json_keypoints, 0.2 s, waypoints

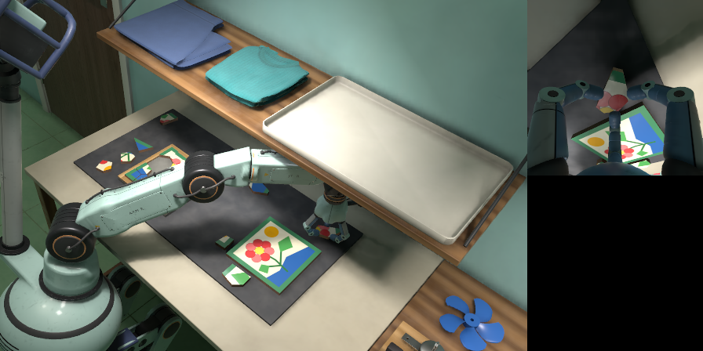R 502 -447 33, 0 1 -100, -90 -44 -1, 37, tips 0 -26 133, 23 13 133, -23 13 132. Base. Camera -408 -895 1178, 58 44 -69, 66 -75 7
{"arm": {"points": [501.3, -448.2, 153.3, 527.3, -434.2, 33.6, 476.4, -459.4, 33.1], "thumb": [0.0, -26.1, 132.8], "index": [22.7, 13.4, 133.0], "middle": [-23.4, 13.0, 132.5]}, "base": [0.0, 0.0, 0.000]}

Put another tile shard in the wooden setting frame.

{"arm": {"points": [501.3, -448.2, 153.4, 520.7, -437.4, 33.6, 483.0, -456.1, 33.2], "thumb": [0.0, -17.8, 128.5], "index": [10.9, 6.4, 126.7], "middle": [-11.3, 6.8, 125.6]}, "base": [-8.8, 4.6, 0.000]}
